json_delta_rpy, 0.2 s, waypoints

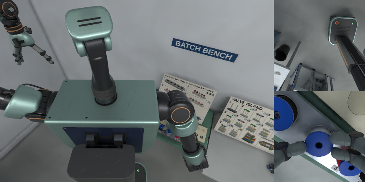R 286 -350 840, 0 0 -100, 25 -97 0, 31, tips 0 -26 130, 12 21 130, -12 23 131. L 338 392 1446, 0 0 -100, 0 -100 0, 126, tips 0 75 145, 12 -74 147, -12 -74 147. Base. Camera -235 -92 1882, 66 0 -75, 0 -100 1

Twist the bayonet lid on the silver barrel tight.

{"right": {"position": {"x": -0.1, "y": 0.0, "z": -0.7}, "grip": 0.13, "thumb": {"thumb_x": 0.0, "thumb_y": 1.0, "thumb_z": 0.0}, "index": {"index_x": 0.0, "index_y": -1.0, "index_z": 0.0}, "middle": {"middle_x": 0.0, "middle_y": -1.0, "middle_z": 0.0}}, "left": {"position": {"x": 0.1, "y": -0.1, "z": -0.1}}, "base": {"forward": 0.0, "left": 0.1, "turn_left": 0.0}}
